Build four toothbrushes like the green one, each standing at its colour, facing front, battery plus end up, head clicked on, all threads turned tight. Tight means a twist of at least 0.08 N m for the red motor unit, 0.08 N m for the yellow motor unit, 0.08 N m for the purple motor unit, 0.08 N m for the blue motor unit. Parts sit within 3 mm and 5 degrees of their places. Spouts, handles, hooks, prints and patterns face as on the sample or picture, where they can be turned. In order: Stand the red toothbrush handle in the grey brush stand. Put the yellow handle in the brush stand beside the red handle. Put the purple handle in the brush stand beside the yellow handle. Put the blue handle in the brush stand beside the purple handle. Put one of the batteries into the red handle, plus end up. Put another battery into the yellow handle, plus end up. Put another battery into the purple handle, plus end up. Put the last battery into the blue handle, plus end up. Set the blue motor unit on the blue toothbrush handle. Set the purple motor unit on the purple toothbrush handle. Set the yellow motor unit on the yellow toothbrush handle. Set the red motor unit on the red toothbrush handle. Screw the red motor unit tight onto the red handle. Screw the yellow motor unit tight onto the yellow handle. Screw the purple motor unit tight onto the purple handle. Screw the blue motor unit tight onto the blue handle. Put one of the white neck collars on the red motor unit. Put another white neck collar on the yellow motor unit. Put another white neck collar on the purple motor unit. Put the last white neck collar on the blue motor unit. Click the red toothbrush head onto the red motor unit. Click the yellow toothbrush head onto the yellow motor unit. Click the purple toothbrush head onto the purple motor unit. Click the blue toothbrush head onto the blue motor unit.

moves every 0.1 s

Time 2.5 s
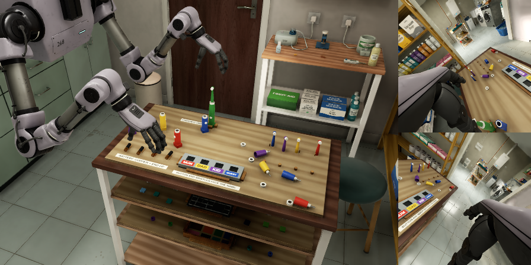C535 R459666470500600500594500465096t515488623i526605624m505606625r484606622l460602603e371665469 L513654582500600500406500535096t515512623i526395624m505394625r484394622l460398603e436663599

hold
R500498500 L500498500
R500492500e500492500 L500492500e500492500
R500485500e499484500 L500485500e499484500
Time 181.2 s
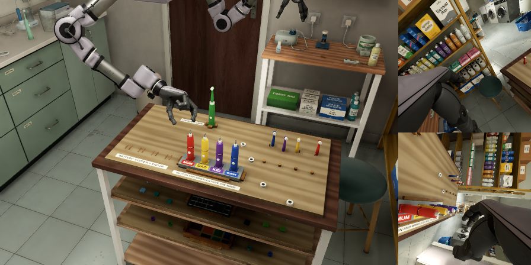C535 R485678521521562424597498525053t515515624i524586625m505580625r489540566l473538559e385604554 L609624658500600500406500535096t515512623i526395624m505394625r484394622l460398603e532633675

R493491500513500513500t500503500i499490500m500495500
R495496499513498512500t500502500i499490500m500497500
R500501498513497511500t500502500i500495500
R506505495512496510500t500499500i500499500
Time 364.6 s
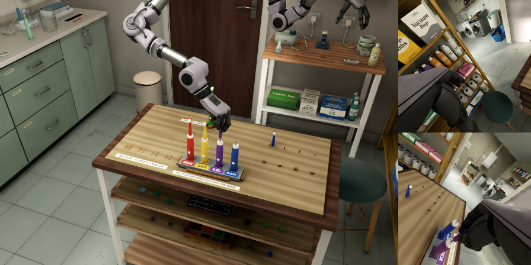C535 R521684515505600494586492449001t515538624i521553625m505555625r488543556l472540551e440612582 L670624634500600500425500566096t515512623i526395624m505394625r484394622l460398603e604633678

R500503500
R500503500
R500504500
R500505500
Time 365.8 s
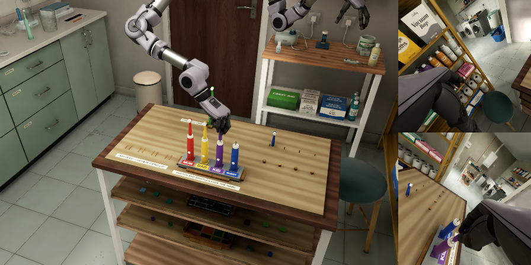C535 R521686515505600494586492449001t515538624i521553625m505555626r488543556l472540551e442614584 L670624634500600500425500566096t515512623i526395624m505394625r484394622l460398603e604633678

Rt502523490
R500502501t502519493i499492497m500487493
R499504501
R499506501
R499507501t502522491i499490496m500486492
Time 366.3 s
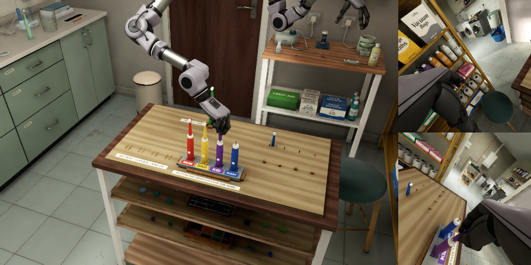C535 R521687516505600494586492449001t515538624i521553625m505555625r488543556l472540551e442615584 L670624634500600500425500566096t515512623i526395624m505394625r484394622l460398603e604633678

R500508502t503526488i499488494m500484490
R499508502t503528487i499487494m500483490
R499509502
R499510503
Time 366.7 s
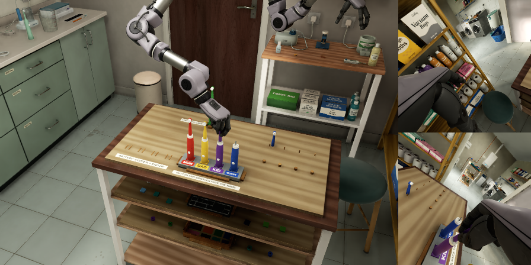C535 R521689516506600493586492450000t516538624i521553624m505555625r488543556l472540551e443617585 L670624634500600500425500566096t515512623i526395624m505394625r484394622l460398603e604633678

R499511503
R498511503
R497513504t503528486i499487494m500485492
R497515504
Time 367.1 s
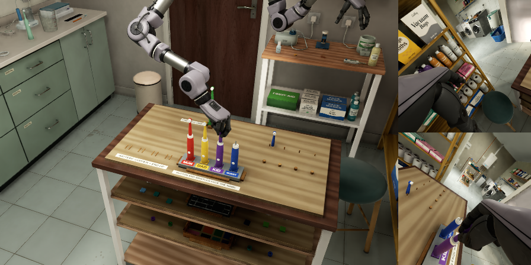C535 R521690516506600493586491450000t516539624i521553624m505555625r488543556l472540551e444618586 L670624634500600500425500566096t515512623i526395624m505394625r484394622l460398603e604633678

R497517505
R497519505
R500501502500500500500
hold
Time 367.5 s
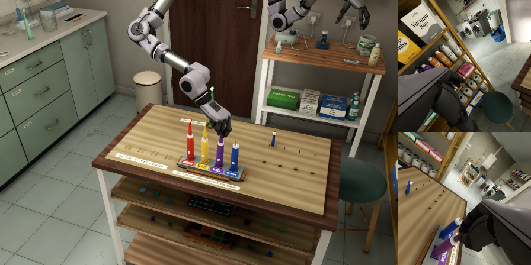C535 R521689516506599492586491450000t515539623i521553624m505556625r488543556l472540551e444618586 L670624634500600500425500566096t515512623i526395624m505394625r484394622l460398603e604633678

hold
hold
hold
hold
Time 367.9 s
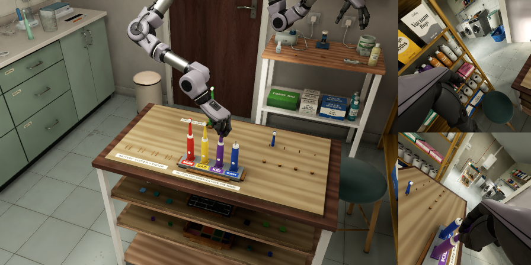C535 R522689516507599492586490450000t515539623i521553624m505556625r488543556l472540551e444618586 L670624634500600500425500566096t515512623i526395624m505394625r484394622l460398603e604633678

R498500502
R496497503
hold
R499498500t503521492i499490496m500487494
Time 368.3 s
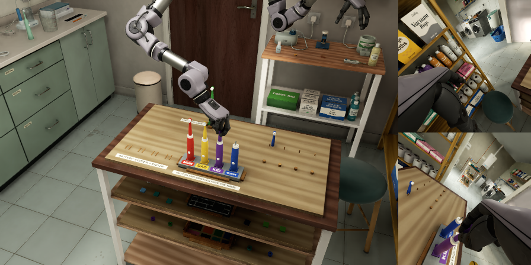C535 R520689516506599492586490450000t515539623i521553624m505556625r488543556l472540551e442616586 L670624634500600500425500566096t515512623i526395624m505394625r484394622l460398603e604633678

Rt502519493i499491497
Ri499491496m500488494
hold
R500501500
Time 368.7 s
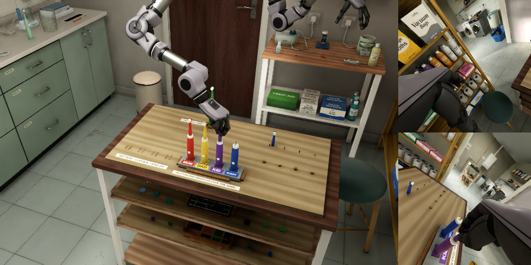C535 R520689516506599492586491450001t515539624i521553625m505556626r488543556l472540551e442616586 L670624634500600500425500566096t515512623i526395624m505394625r484394622l460398603e604633678

R500502500t502515494i499493497m500491496
Rt501505498i500498499m500497499
Rt500499500i500501500m500501500
hold
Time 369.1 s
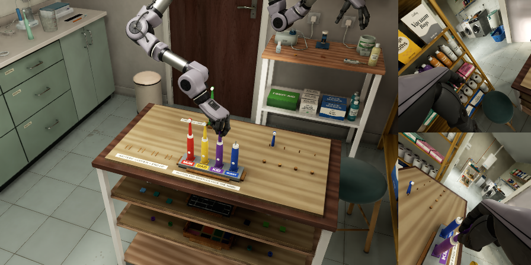C535 R520689516506599492586490450004t515537624i521555625m505557626r488543556l472540551e442616586 L670624634500600500425500566096t515512623i526395624m505394625r484394622l460398603e604633678

Rm500501500
Rt500499500i500501500m500501500
Rt500497500i500503500m500503500
Rt500492500i501508500m500507499r500499503l500499502
Rt500490500i501513500m500511499r500499505l501498505
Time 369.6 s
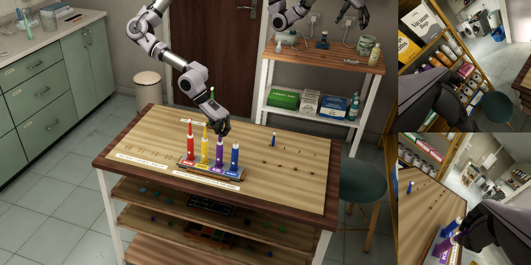C535 R520689516506599492586491450011t515534624i521559625m505561625r488543556l472540551e442616586 L670624634500600500425500566096t515512623i526395624m505394625r484394622l460398603e604633678

Rt500490500i501512500m500510499r500499505l501498506
Ri501507500m500505500r500499506l500499505
Rr500499505l500500504
Rr500499504
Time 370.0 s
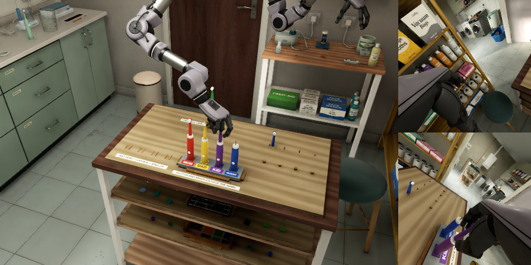C535 R520689516506599492586491450031t515524624i523570625m505570625r489541564l473538558e442616586 L670624634500600500425500566096t515512623i526395624m505394625r484394622l460398603e604633678

hold
hold
R500490500t500499500i500501500m500501500
R500478500
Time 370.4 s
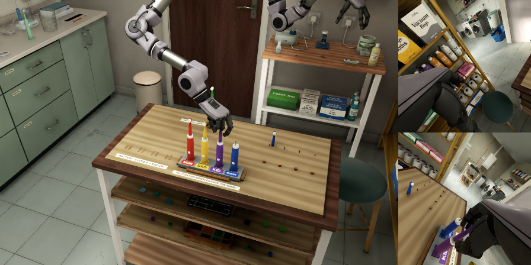C535 R520687517506599492586490450032t515523624i523571625m505570625r489540566l473538559e442615586 L670624634500600500425500566096t515512623i526395624m505394625r484394622l460398603e604633678

R500468499
R503468501500499500500t500501500i500499500m500499500
R516482510501492500500t500503500i500499500
R530501520501485501500t501510498i500496499m500496499r500500498l500500498
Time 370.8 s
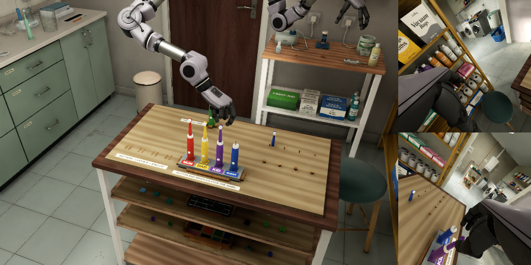C535 R524677519507600493589491456030t515525624i523570625m505570625r489540566l473538559e437605579 L670624634500600500425500566096t515512623i526395624m505394625r484394622l460398603e604633678

R540514526501480500500t500500501i500501500m500500501r500500501l500499500 L501500501
R541518526501479500500i500501501m500501501r500500501l500500501
R540519525501479501500t499495501
R540520525501479501500
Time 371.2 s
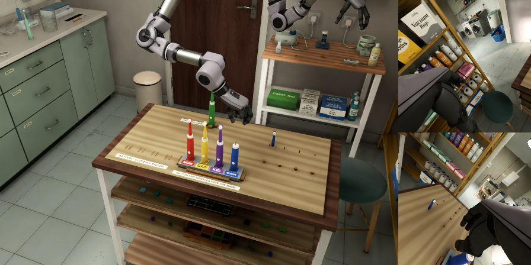C535 R541685530507600496598492484031t515524625i523570626m505570626r489540566l473538560e452624587 L670624634500600500425500566096t515512623i526395624m505394625r484394622l460398603e604633678

R540521525500479500500
R538521524500480500500
R539523524501480501500
R539522524501480501500
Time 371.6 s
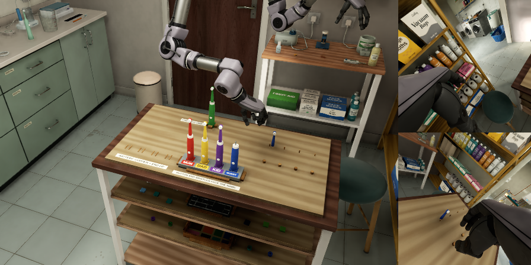C535 R557694540507600499599493512031t515524624i523570626m505570626r489540566l473538560e473637593 L670624634500600500425500566096t515512623i526395624m505394625r484394622l460398603e604633678

R539522524501479501500
R538523525500479501500
R539524524500479501500
R537524523501480500500
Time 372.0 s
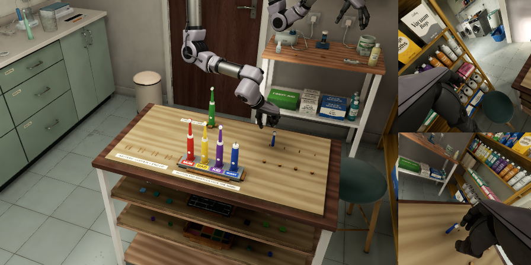C535 R573703550506600502591493541031t515524624i523570626m505570626r489540566l473538560e496642597 L670624634500600500425500566096t515512623i526395624m505394625r484394622l460398603e604633678

R532523520501482500500
R525521516500486501500
R515514510500491501500
R508507504500495500500
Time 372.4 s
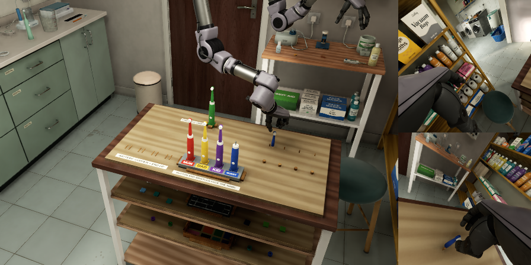C535 R582711556505600504582493557031t515524624i523570626m505570626r489540566l473538560e513640596 L670624634500600500425500566096t515512623i526395624m505394625r484394622l460398603e604633678

R501503500
hold
hold
hold
R499512499
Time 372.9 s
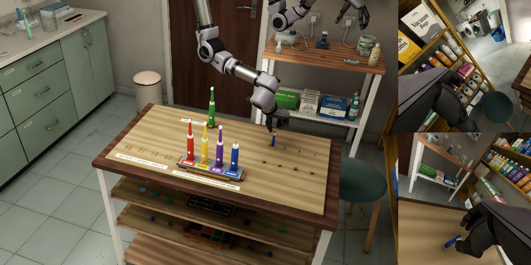C535 R582711556506600504582493557031t515524624i523570626m505570626r489540566l473538560e514640596 L670624634500600500425500566096t515512623i526395624m505394625r484394622l460398603e604633678

R499524499
R499528500
R500524500499501500500t500502500i500497500m500497500
R500519500t500505500i499494500m500494500
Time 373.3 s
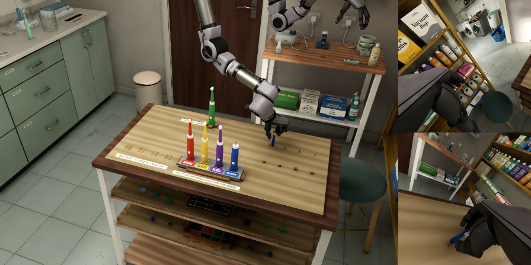C535 R582721556506600504582493557030t515524624i522570626m505569626r489540566l473538560e517638593 L670624634500600500425500566096t515512623i526395624m505394625r484394622l460398603e604633678

R500513500t500505500i499494500
R500507500t500505500i499493500m500494500
R500504500t500504500i499493500m500494500
Rt500504500i499493499m500494499
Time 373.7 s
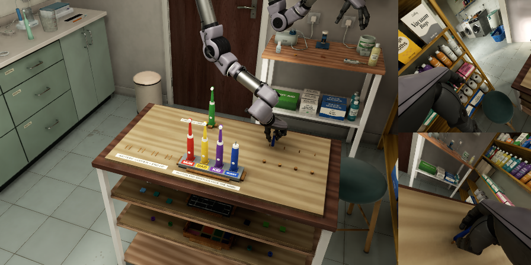C535 R582725556506600504582493557016t515530624i522561626m505561626r489540566l473538560e519637592 L670624634500600500425500566096t515512623i526395624m505394625r484394622l460398603e604633678

Rt500504500i499493499m500494499
Rt500504500i499494500m500495500
Rt500504500m500496500
Rt500501500i500496500m500495500
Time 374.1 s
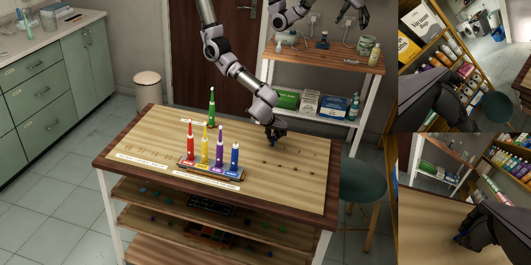C535 R582725556506600504582493557006t515534625i521554626m505555626r489540566l473538560e520637591 L670624634500600500425500566096t515512623i526395624m505394625r484394622l460398603e604633678

Rt501511496i500494497m500495497r500500499l500500499
Rt502522491i499489495m500491495r500500497l500500497
Rt504531485i499486493m500488492
Rt503529487r500500497l500500497
